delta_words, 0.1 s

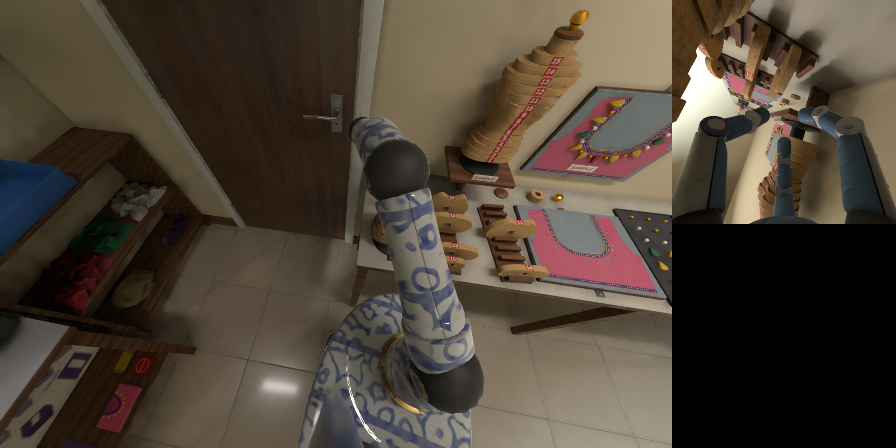R 270 538 534, 79 61 -4, 12 -9 99, 38, tips 0 -27 147, 23 14 146, -23 14 146. Base. Camera 743, 0 85 53, 100 0 0

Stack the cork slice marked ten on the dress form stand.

R right 30 down 36 near 1 tipnear 3 cw 1 tipright 3 open 1t500500500i500500500m500500500 B500500500
